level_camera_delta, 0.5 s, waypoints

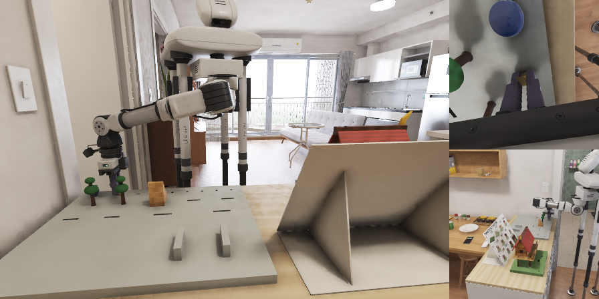R -373 306 711, 0 100 0, -9 0 100, 8. Base. Camera 344, 0 23 97, 100 1 0

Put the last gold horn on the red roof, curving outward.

R543454496500500500492 B500500500
